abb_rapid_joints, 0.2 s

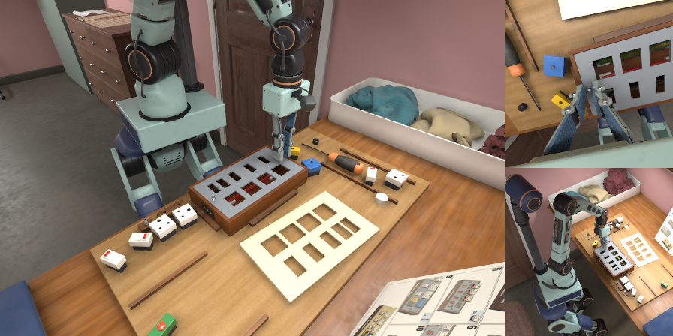R joints -30 15 -1 126 0 39 21, 356 181 868, 0 0 -100, 13 -99 0, 15. Torso joints 282. Base. Camera 802 -225 1278, -65 45 -61, 58 82 -1
MoveAbsJ [-30.1,14.6,-1.1,126.1,0.4,39.4,21.1], vmax, fine, tool0;
g_MoveTo 14.8;
Set_torso [282.0];
Set_base [0.0,0.0,0.0];

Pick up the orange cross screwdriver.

MoveAbsJ [-31.2,14.7,-0.7,122.3,0.2,42.9,22.8], vmax, fine, tool0;
g_MoveTo 37.8;
Set_base [-0.1,-0.2,0.0];
